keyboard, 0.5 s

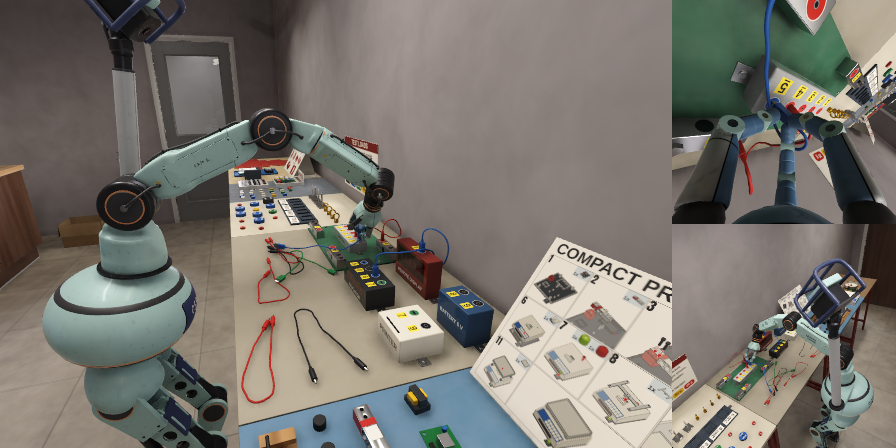R 79 421 1137, -20 78 59, -28 -62 73, 10, tips 0 -14 147, 6 11 146, -8 10 147. Base. Camera 499, 0 33 94, 100 1 0

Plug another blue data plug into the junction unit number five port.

> x10 thumb 0 -7 0
